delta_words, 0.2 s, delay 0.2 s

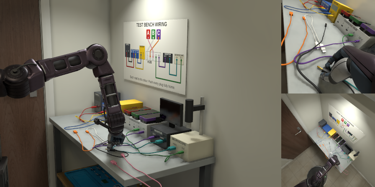R -133 508 1363, -30 95 9, 30 1 95, 8, tips 13 24 104, 13 55 106, 5 36 62, -8 34 56, -18 32 50. Base. Camera 523, 0 19 98, 100 0 0

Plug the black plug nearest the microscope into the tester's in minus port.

R right 9 down 4 near 4 tipaway 0t500501500i500499499m500500500r500500500l500500500 B500500500
